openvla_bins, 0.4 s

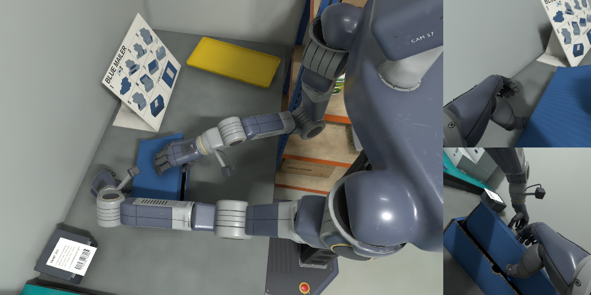R -153 70 942, -42 46 78, -87 4 -49, 61, tips 15 8 124, 21 86 125, 4 84 125, -13 85 121, -28 87 110. L -323 111 970, 14 17 98, 80 56 -21, 60, tips 15 -9 124, 21 -84 125, 4 -84 125, -12 -85 122, -27 -87 109. Base. Camera 1760, 1 -52 -85

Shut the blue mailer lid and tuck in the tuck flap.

130 130 129 127 125 130 123 128 128 128 129 127 129 128 128 128 128 128 128 128 128 128 128 128 128 128 128 128 170 128 128 128 128 128 128 128 128 128 128 128 128 128 128 128 128 128 128
